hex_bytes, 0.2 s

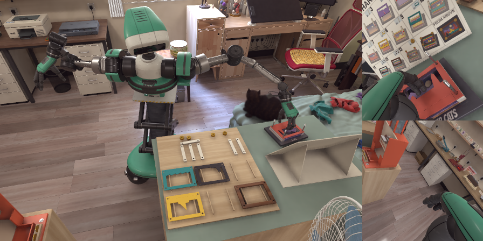R -655 616 986, 0 100 0, -72 0 -70, 96, tips 15 -12 123, 21 106 124, 4 106 125, -13 107 122, -28 104 102. L 595 878 964, 1 100 -2, -37 2 93, 53, tips 14 -13 124, 24 -81 126, 6 -81 126, -9 -39 64, -21 -38 58. Base. Camera 925, 0 66 75, 100 0 0

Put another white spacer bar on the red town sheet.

8008008008008008000008008008008008008008008008008008008008008008007F48006E880080080072D8008008008008008008008008008008008007FC7ED811800800800
